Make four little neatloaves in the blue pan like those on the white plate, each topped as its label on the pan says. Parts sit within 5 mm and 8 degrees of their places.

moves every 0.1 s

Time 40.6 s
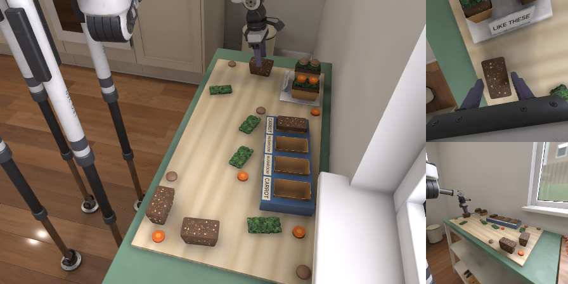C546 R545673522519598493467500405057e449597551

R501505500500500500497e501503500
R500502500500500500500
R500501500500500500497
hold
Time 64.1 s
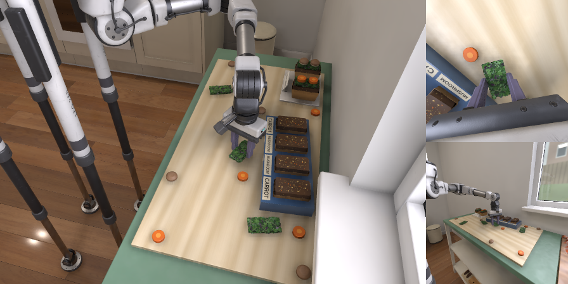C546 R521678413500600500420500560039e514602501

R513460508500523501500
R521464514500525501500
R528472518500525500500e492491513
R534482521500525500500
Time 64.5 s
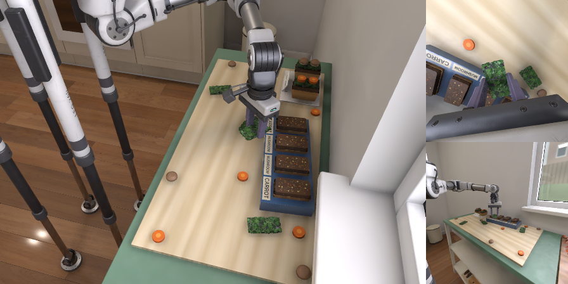C546 R531662419500600500450500587039e511595506

R538490523500526500500
R539496524500526500500
R539501524500526500500
R539504524500526499500
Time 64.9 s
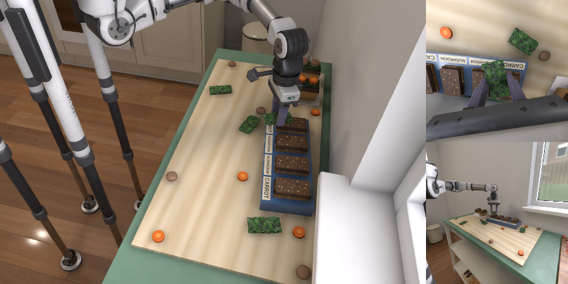C546 R546661428499600500482500598039e509596510

R537507523500525499500
R528510518500520500500
R518512511500515500500
R509508505501508499500
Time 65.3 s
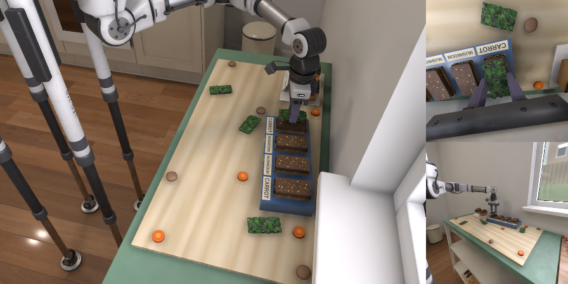C546 R559665437499600500514501599039e508599511

hold
hold
hold
R499505499
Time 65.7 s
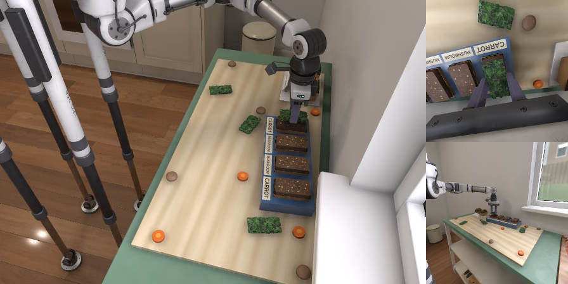C546 R559665437500600500514500599039e509599510

R498509499499501499500
R499510499
R500507500500500500511
R500504499
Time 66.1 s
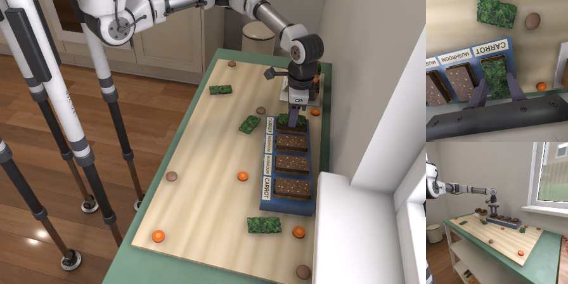C546 R559669436500600500515500599039e509601511

R500502500
R500501500
hold
hold
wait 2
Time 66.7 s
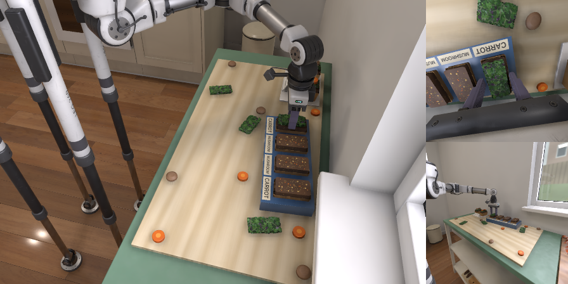C546 R559670436500600500515500599050e509601510

R498488502
R494478507500499500503
R483483519500498500500
R472495531500496500500
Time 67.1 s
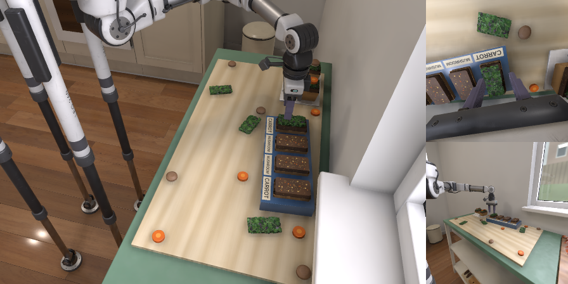C546 R553664442500600500513500599053e506598515

R467500537500495500500
R466500538500496501500
R465500538500496501500
R466501538500495501500
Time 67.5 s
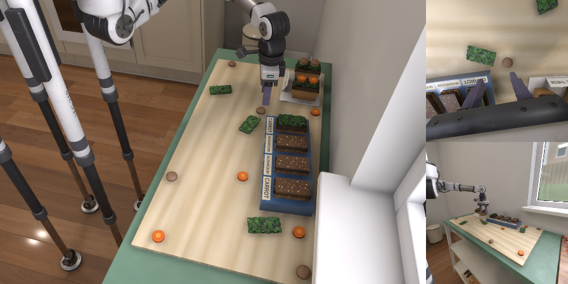C546 R539663458501600500506500600053e491596531

R466502538500495500500
R466502538500496500500e455503529
R466504537500496501500
R467506537500496501500
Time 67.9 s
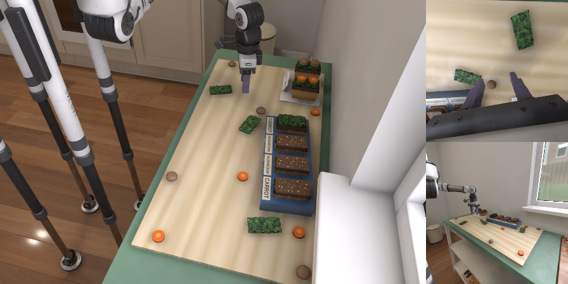C546 R526664472501600499500501600053e471597544

R467510537501496501500
R467513536501495501500
R469520534500495500500
R473526530500496500500
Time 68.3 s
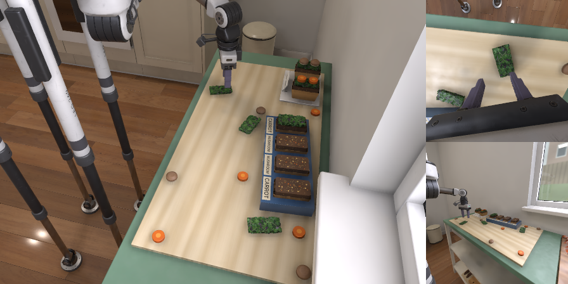C546 R510672489501600499492501600053e449598551

R482527520500497501500
R491523510500497501500
R498514503
hold
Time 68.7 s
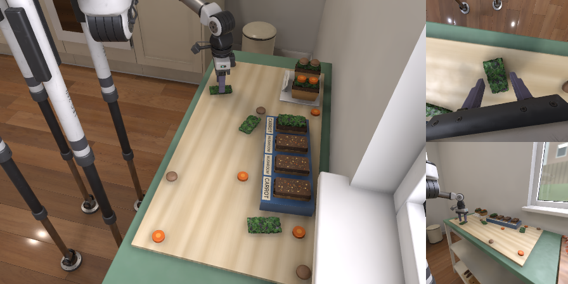C546 R507680493500600499489501599053e441602552

R500500500
hold
R500500500501500500497
R500504500501500500496
R500508500
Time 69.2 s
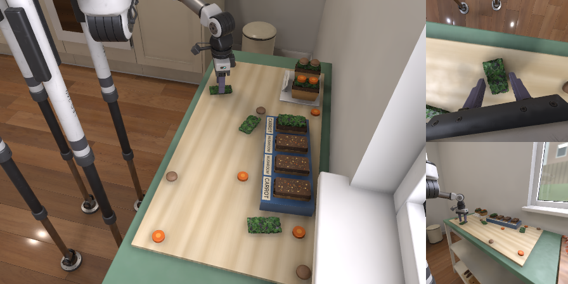C546 R506680493500600500489500599050e442602552

R501509500
R500507500500500500497
R500504500
R500502500500500499497
